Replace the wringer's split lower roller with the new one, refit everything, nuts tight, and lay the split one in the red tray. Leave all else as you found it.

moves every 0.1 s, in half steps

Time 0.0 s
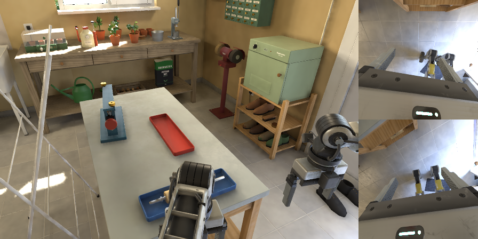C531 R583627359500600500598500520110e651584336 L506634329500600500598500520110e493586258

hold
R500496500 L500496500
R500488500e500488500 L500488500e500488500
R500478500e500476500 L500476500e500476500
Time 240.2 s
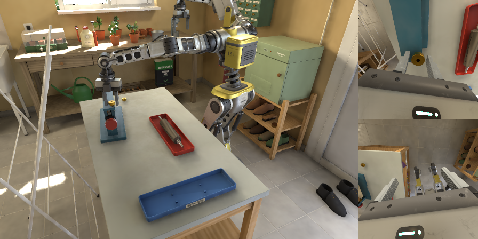C531 R504580693500600500577500564110e574537705 L418634510500600500599500511042e487568527

L500500500500390500500
L500500500500390500500
L500500500500390500500
L500500500500388500500
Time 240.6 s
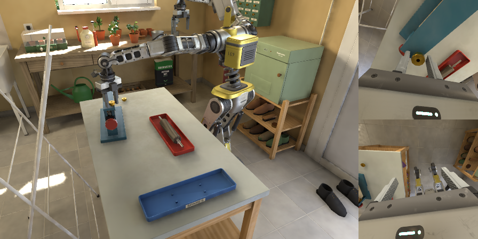C531 R504580693500600500577500564110e574537705 L418634510500600500559500581042e487567528

L500500500500388500500
L500500500500390500500
L500500500500390500500e492488506
L500500500500390500500
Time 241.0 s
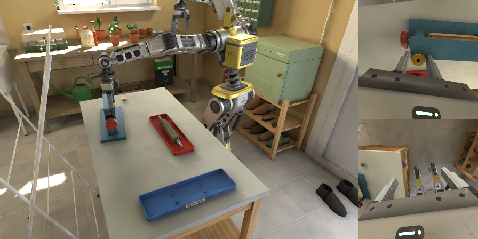C531 R504580693500600500577500564110e574537705 L418634510500600500479500598042e486565529

L500500500500390500500
L500500500500390500500
L500502500500390500500
L500502500500390500500
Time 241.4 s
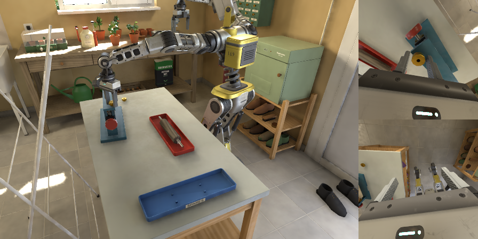C531 R504580693500600500577500564110e574537705 L418634510500600500413500550042e485563530

L500500500500390500500
L500500500501390502500
L500500500501388502500e494484509
L500500500500388500500
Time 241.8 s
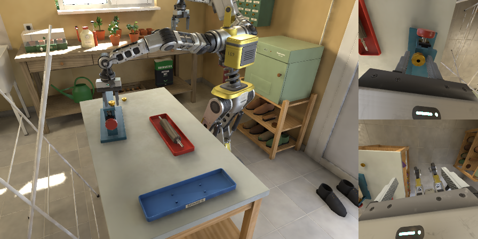C531 R504580693500600500577500564110e574537705 L418634510500600500405500468042e484561531

L500500500500390500500
L500500500500390500500
L500500500500390500500
L500500500500398500460
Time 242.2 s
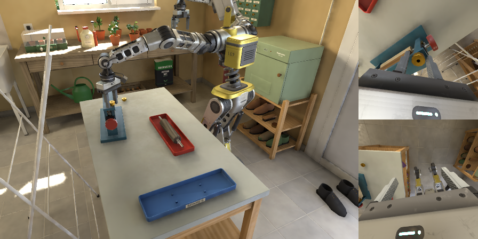C531 R504580693500600500577500564110e574537705 L418634510500600500459500409041e483559533

L500500500500434500460
L500500500500482500470
L500500500500540500500
L500500500500588500500
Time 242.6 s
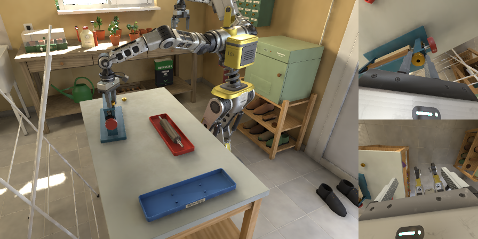C531 R504580693500600500577500564110e574537705 L418634510500600500456500410030e483559533

L500500500500608500500
L500500500500610500500
L500500500500610500500
L500500500500610500500
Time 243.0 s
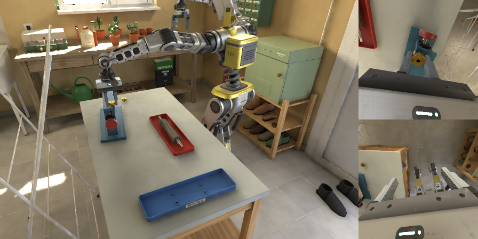C531 R504580693500600500577500564110e574537705 L418634510500600500404500472030e484561531

L501500502500610500500
L501500502500610500500e502504496
L501500502500612500500
L501500502500612500500
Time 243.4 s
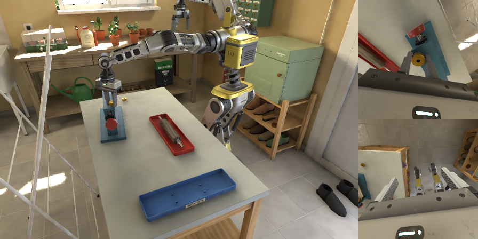C531 R504580693500600500577500564110e574537705 L418634510500600500415500553030e485563530

L501500502500610500500
L501500502500610500500
L501500502500610500500
L501500502500610500500
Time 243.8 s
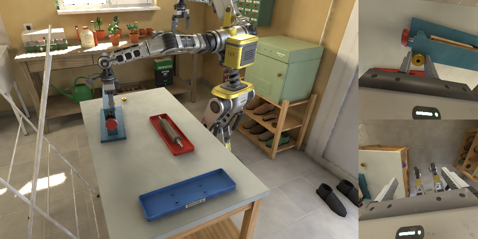C531 R504580693500600500577500564110e574537705 L418635510500600500482500598030e486565529

L501500502500612500500
L501500502500612500500
L500500500500610500500
L500500500500610500500
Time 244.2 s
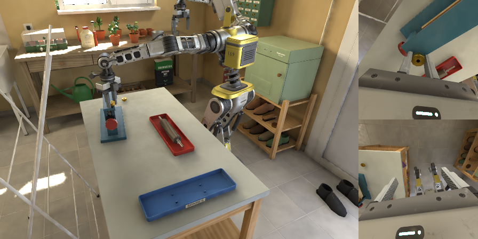C531 R504580693500600500577500564110e574537705 L418635510500600500561500579030e486567528

L500500500500610500500
L500500500500610500500
L500500500500612500500
L500500500500612500500
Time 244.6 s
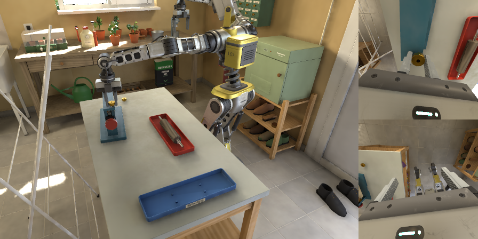C531 R504580693500600500577500564110e574537705 L418635510500600500600500507030e487569528

L500500500500610500500
L500500500500610500500
L500500500500610500500
L500500500500604500500
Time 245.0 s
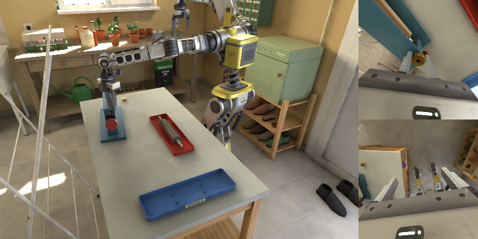C531 R504580693500600500577500564110e574537705 L418635510500600500573500431030e487570527

L500500500500564500500
L500500500500522500500
hold
hold
L500500500500502500512
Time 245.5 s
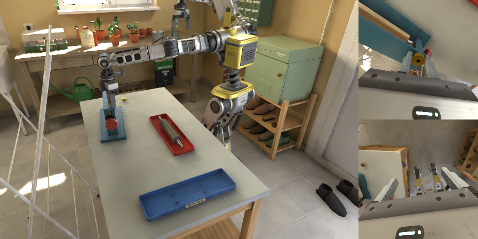C531 R504580693500600500577500564110e574537705 L418635510500600500558500419030e487571527

L500500500500496500500
L500500500500456500500e500490503
L500500500500412500500
L500498500500394500500
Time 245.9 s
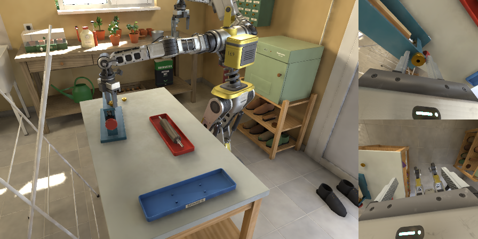C531 R504580693500600500577500564110e574536705 L418635510500600500581500442042e487569527

L500498500500390500500
L500500500500390500500
L500500500500390500500
L500500500500390500500
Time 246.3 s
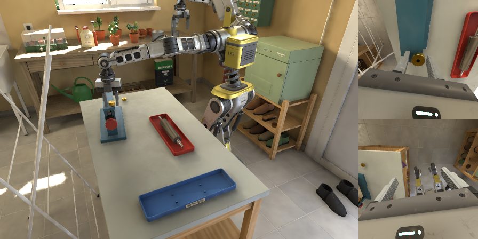C531 R504580693500600500577500564110e574536705 L418634510500600500598500521042e487568528

L500500500500390500500
L500500500500390500500
L500500500500388500500
L500500500500388500500
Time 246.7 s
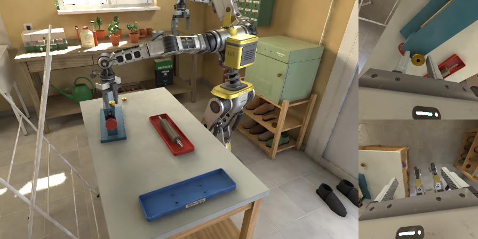C531 R504580693500600500577500564110e574536705 L418634510500600500549500587042e487567528

L500500500500390500500
L500500500500390500500e495488506
L500500500500390500500
L500500500500390500500
